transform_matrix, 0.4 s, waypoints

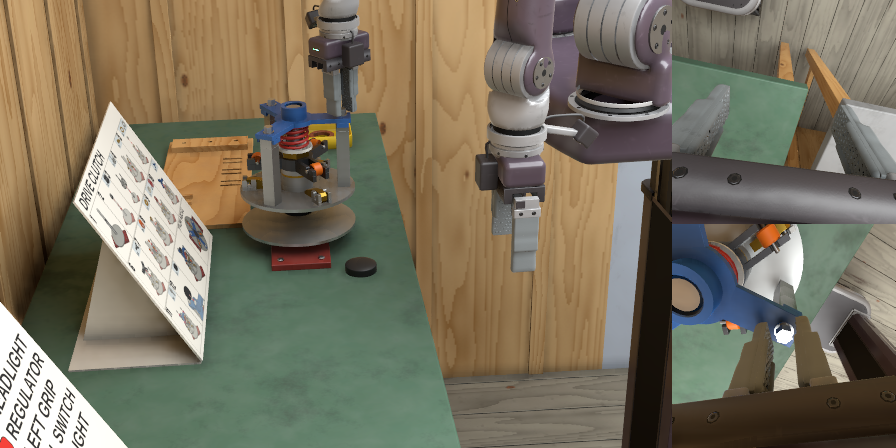R 387 -247 242, -1 0 -100, -83 -56 0, 23. L 230 330 250, 0 0 -100, 0 100 0, 94. Base. Camera 539 1545 856, -7 -90 -42, -100 9 -3
right matrix: 0.562 -0.827 -0.008 0.387 -0.827 -0.562 0.005 -0.247 -0.009 0.004 -1.000 0.242; gripper: 0.023
left matrix: -1.000 0.000 -0.002 0.230 0.000 1.000 0.001 0.330 0.002 0.001 -1.000 0.250; gripper: 0.094
base: 0.000 0.000 0.000

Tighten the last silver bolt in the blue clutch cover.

right matrix: 0.570 -0.822 -0.007 0.387 -0.822 -0.570 0.006 -0.247 -0.008 0.002 -1.000 0.242; gripper: 0.000
left matrix: -1.000 0.000 -0.001 0.230 0.000 1.000 0.001 0.329 0.001 0.001 -1.000 0.250
base: -0.001 0.001 0.000
